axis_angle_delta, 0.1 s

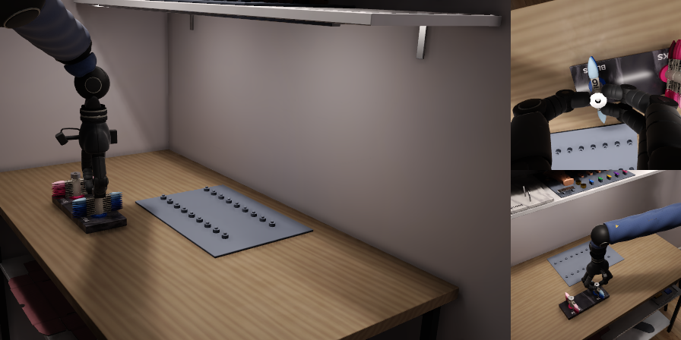R 534 -596 78, 0 0 -100, 79 62 0, 14, tips 0 -19 158, 15 17 160, -15 18 160. Base. Camera -592 -1293 534, 92 26 -29, 28 -96 3

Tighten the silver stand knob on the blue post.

position: -0.1 0.2 -0.1; rotation: 0.00 0.00 -1.00 24.5; gripper: 0.0; thumb: 0.0 0.4 -0.2; index: 0.0 -0.3 -0.1; middle: 0.0 -0.5 -0.2
base: 0.0 0.0 0.0
